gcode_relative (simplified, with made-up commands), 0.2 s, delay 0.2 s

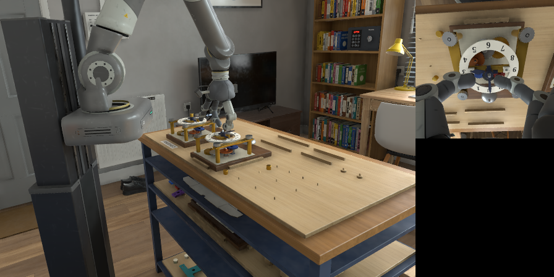R 401 221 141, 0 0 -100, -42 91 0, 30, tips 0 -28 158, 30 124 157, 0 26 160, -30 124 157. Base. Camera 357 -942 461, -1 95 -30, 100 -1 -5

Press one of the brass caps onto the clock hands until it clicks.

G91 G1 X0.0 Y-21.8 Z2.1 A0.1 B-0.1 C-18.3 S30.2
M100 (ring) 0.0 1.1 -0.2
